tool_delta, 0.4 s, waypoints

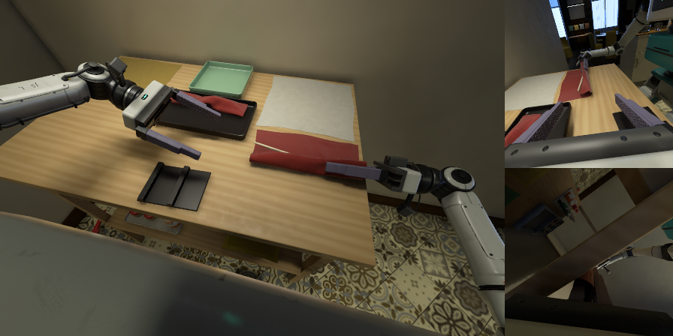R 196 395 288, -97 7 24, -22 -67 -71, 13. L -115 342 351, 89 41 -22, -24 1 -97, 126. Base. Head 14 54. Camera 423, 0 81 58, 100 0 0

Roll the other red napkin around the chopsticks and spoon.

R497499499501501531496 B500500500
